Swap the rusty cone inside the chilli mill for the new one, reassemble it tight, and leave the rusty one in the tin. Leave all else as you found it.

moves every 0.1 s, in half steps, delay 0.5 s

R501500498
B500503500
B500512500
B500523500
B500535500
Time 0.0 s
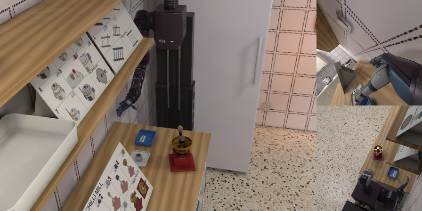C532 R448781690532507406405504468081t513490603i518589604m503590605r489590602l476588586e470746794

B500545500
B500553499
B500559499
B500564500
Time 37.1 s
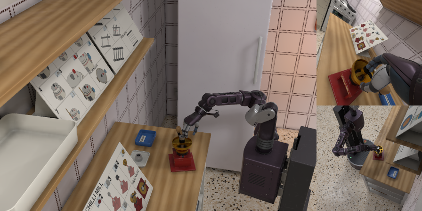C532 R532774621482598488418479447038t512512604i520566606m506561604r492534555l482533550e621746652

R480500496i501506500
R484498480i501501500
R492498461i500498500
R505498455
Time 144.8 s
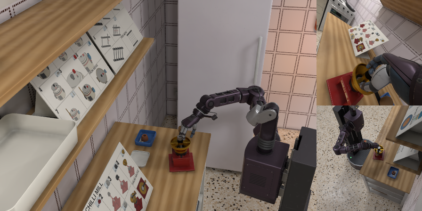C532 R529773614482598489417479448034t513513604i520566605m506554602r492534555l482532550e616739652

Rm495504501
Rm494503501
R490508506m494502501
R493508505m494501501
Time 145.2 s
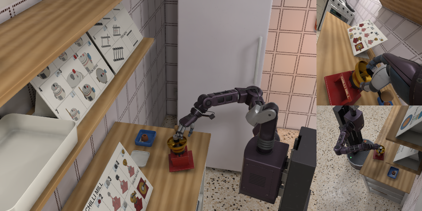C532 R526773616481598488418478447043t513513604i520566605m509571606r492534555l482532550e615739652

R496510507m493500501
R501510507m493500501
R502510508m493500500
R501510510m493499500
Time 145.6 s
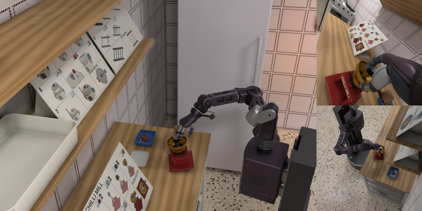C532 R526773616482598488418478447043t513513604i520566605m508571606r492534555l482532550e615739652

R501510510m494499499
R501510510m494499500
R500510509m494499500
R499508511m494500500
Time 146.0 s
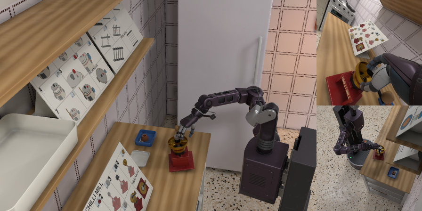C532 R527773615482598488418478447042t513513604i520566605m507569606r492534555l482532550e616739652

R499508511
R497508510
R495508509m495504500
R495510509m495507501
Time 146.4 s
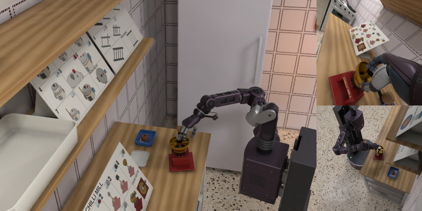C532 R530774615482598489418478446041t513513604i520566605m506566606r492534555l482532550e619740652

R494510506m496510502
R495510504m496511502
R496510503m497512503
R496510503m497513503
